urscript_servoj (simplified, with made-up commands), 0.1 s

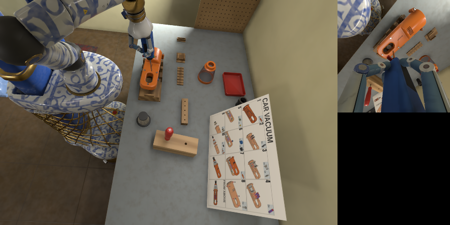R joints 81 42 125 125 -41 77 43, 359 66 1040, 17 3 -99, 95 26 17, 29, tips 0 -16 143, 23 9 144, -25 -8 140. Torso joints 469. Base. Camera 432 -482 1582, 6 44 -90, 100 5 8
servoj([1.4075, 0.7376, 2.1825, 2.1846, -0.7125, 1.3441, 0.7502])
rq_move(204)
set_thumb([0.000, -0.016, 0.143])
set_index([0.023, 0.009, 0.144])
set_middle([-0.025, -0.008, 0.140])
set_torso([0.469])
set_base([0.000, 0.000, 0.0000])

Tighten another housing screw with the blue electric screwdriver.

servoj([1.4424, 0.7907, 2.1961, 2.2237, -0.7448, 1.3563, 0.6963])
rq_move(230)
set_thumb([-0.002, -0.008, 0.139])
set_index([-0.018, -0.012, 0.104])
set_middle([0.026, 0.004, 0.111])
